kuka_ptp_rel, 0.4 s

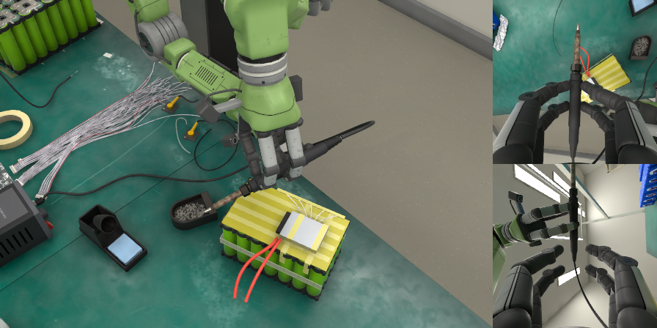R joints -42 -8 28 79 31 34 138, 564 131 290, 81 30 51, 37 40 -84, 32, tips 18 -24 147, 18 24 147, -18 24 147, -18 -25 146. L joints -14 39 69 18 48 -146 92, 656 99 324, 26 11 -96, -87 -40 -29, 13, tips 19 16 145, 18 -13 144, -18 -14 145, -18 15 145. Torso joints 638. Camera 1083 75 879, -62 -2 -78, -3 100 0

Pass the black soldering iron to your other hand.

R: PTP_REL {A1 0.53, A2 1.34, A3 0.30, A4 -0.89, A5 0.54, A6 -1.07, A7 0.10}
R: GRIP(32.7)
L: PTP_REL {A1 0.02, A2 0.06, A3 -0.11, A4 0.01, A5 -0.03, A6 0.06, A7 -0.05}
L: GRIP(0.0)
